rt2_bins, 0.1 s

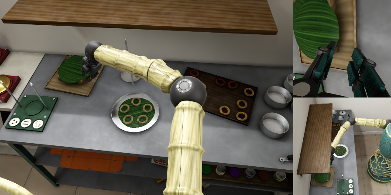R 904 241 105, 23 39 -89, -44 -77 -46, 34. Base. Camera 106 -189 958, 61 10 -78, 12 -99 -4

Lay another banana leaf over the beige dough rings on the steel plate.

0 129 129 128 128 128 127 177 128 128 128
